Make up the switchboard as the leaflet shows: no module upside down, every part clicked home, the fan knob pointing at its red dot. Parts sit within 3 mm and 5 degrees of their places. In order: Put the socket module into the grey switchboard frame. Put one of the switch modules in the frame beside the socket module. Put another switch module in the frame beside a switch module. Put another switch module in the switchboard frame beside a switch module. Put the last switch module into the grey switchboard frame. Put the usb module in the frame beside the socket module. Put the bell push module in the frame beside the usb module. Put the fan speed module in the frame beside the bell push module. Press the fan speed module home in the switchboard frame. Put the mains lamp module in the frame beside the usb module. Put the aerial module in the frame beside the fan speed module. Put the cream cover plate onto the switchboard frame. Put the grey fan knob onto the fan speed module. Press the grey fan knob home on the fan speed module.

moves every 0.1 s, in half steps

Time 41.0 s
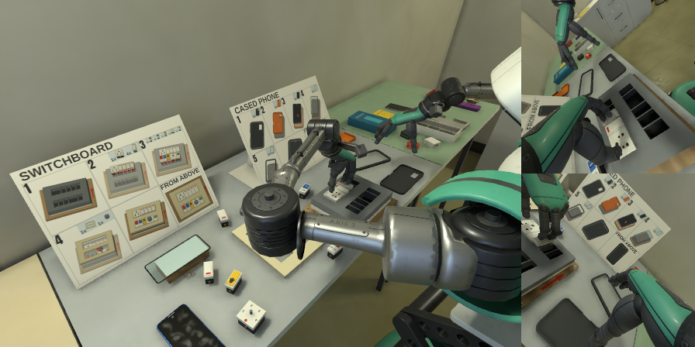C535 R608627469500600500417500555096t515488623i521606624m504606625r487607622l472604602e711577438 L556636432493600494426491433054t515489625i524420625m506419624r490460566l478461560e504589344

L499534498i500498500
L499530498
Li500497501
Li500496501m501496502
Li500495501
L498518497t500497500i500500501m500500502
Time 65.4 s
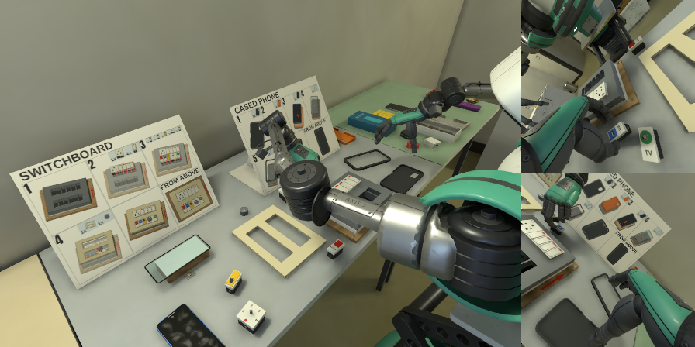C535 R608627469500600500417500555096t515488623i521606624m504606625r487607622l472604602e711577438 L533645443511598518416500554038t515479624i524427625m506426625r490460566l478461560e522595370

L500524500t500497500i500505500m500505500
L500514500t500497500i500505500m500505500
Lt500497500i500505500m500505500
Lt500497500i500505500m500505500
Lt500496500i500505500m500505500
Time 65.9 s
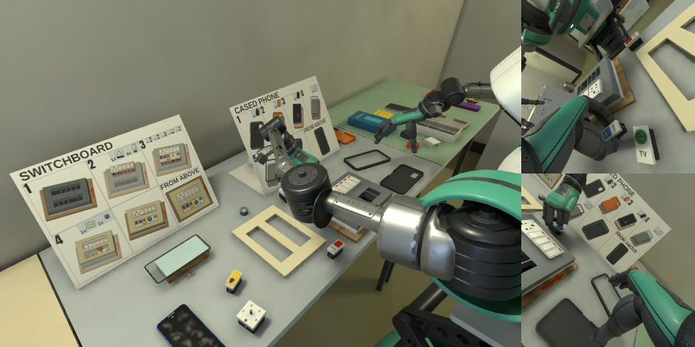C535 R608627469500600500417500555096t515488623i521606624m504606625r487607622l472604602e711577438 L533648443511598518416500554026t515475624i524434625m506434625r490460566l478461560e522596371

L500500500t500496500i500505500m500505500
Lt500496500i500505500m500505500
Lt500499500i500506500m500505500
Lt500496499i500502499m500501499
Lt501487497i499505498m500504498r500499498l501500498
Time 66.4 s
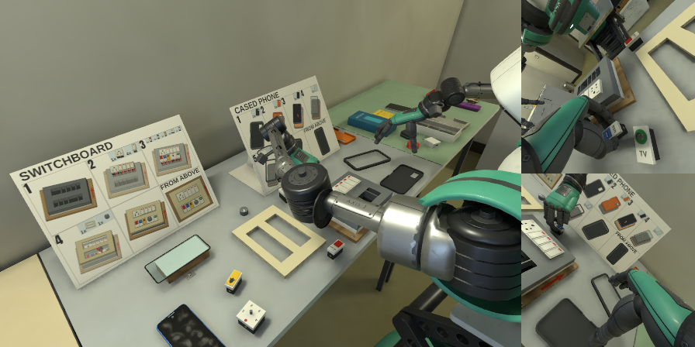C535 R608627469500600500417500555096t515488623i521606624m504606625r487607622l472604602e711577438 L533648443511598518416500554019t515474625i524440626m506439626r490460566l478461560e522596371

Lt502478493i498507496m499507496r500500497
Lt502478493i498509497m499509496l501500497
L500494500t502479493i498511496m499510495r500500497
L500474500m500511496r500500497l501500497
L502450499500496500500i499512496r500500497e487476494
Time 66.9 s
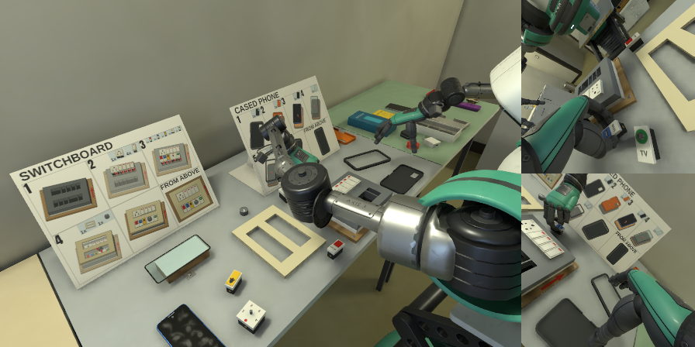C535 R608627470500600500417500555096t515488623i521606624m504606625r487607622l472604602e711577438 L533647444511598518416500554017t515470624i523439625m506439625r490460562l479461556e522595371

L509430492500478500500m500510496r500500497l500500498e464478468
L522422482498456501500r500500497l500500498e444488438
L540436466499440498500e432502412
L559456455499432498500r500499498l500499498
L568476447499428498500
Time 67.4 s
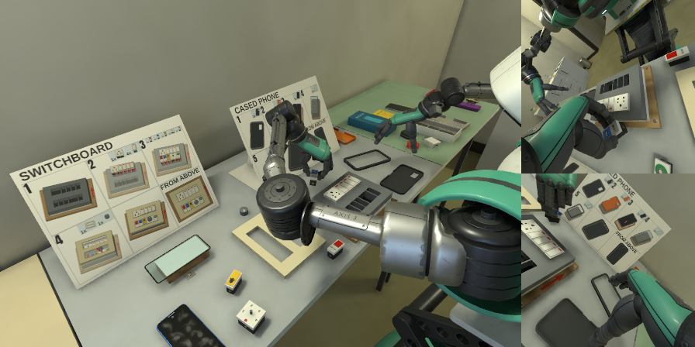C535 R608627469500600500417500555096t515488623i521606624m504606625r487607622l472604602e711577438 L540631438502598521402499518016t515471624i524439625m506439625r491460558l479460553e509593354

L573488443499426498500
L575494442501428497500r499499499l500499499
L576498444501428497500
L574502445501428497500e482480440
L573504446499432498500r500499499l500499499e489482460
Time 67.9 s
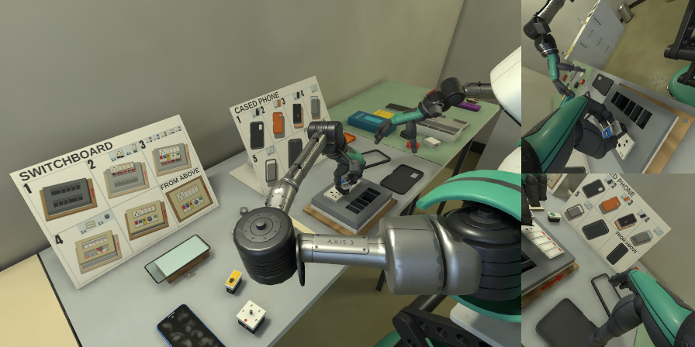C535 R608627469500600500417500555096t515488623i521606624m504606625r487607622l472604602e711577438 L558629423489598518411499454016t515471624i524439625m506439625r490459557l478459552e501592333

L558508457499444498500e496494482
L540512473501460497500e499502494
L519512486501478497500
hold
hold
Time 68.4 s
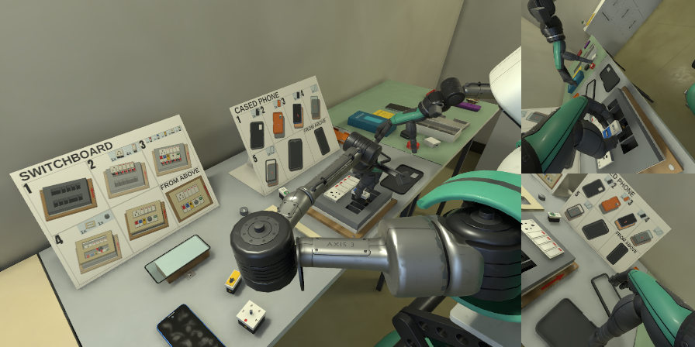C535 R608627470500600500417500555096t515488623i521606624m504606625r487607622l472604602e711577438 L567632417486598515430501429016t515471624i524439625m506439625r490458556l478458551e500592330

hold
L500504500502502503500
L497510499505502504500
L499516498
L499518498503502501500
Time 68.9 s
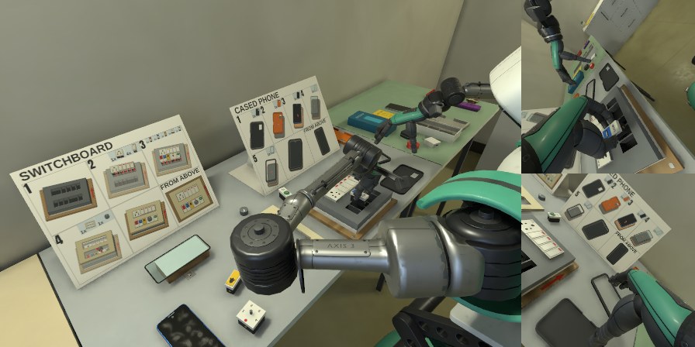C535 R608627469500600500417500555096t515488623i521606624m504606625r487607622l472604602e711577438 L567634417484597517429501429016t515471624i524439625m506439625r490458556l478458551e500593329

L500516500
L500510500
L500508500
L500508500
L500510500
